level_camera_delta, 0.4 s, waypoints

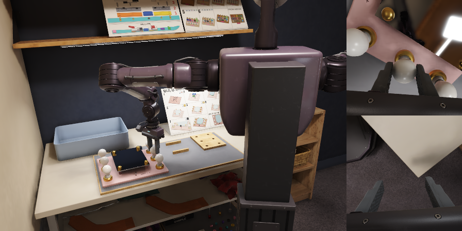R 566 537 1264, 0 100 0, 28 0 96, 69. L -120 603 1188, 0 100 0, -74 0 67, 38. Base. Camera 1459, -1 34 94, 100 4 0

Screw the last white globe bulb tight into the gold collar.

R500500500500500501500 L500500500500610499499 B500500500
